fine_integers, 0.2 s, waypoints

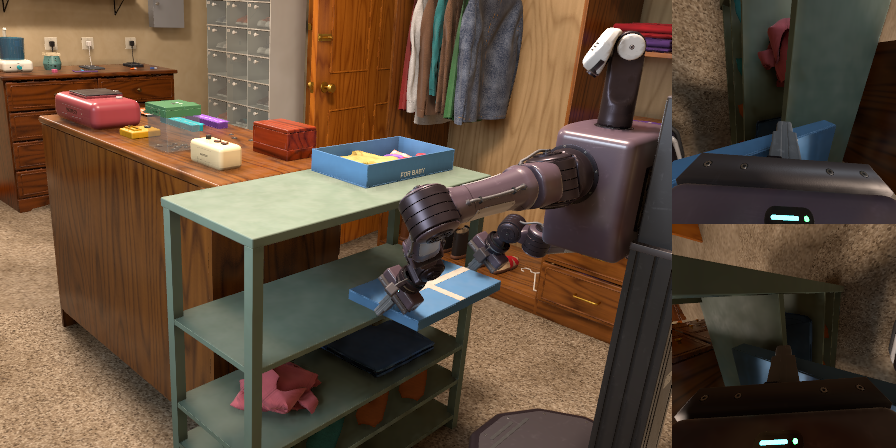R 438 -125 631, 58 -3 -81, -81 0 -58, 0. L 441 278 631, 59 3 -81, 81 -1 59, 0. Base. Camera -475 1421 1362, 65 -68 -33, -71 -70 5
43837,-12463,63108,-18657,18875,-6363,0,44098,27836,63105,18691,18712,6479,0,0,0,0

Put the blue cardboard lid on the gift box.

42030,-11905,63251,-18607,18838,-6277,0,42303,27033,63237,18639,18669,6303,0,-4,0,2
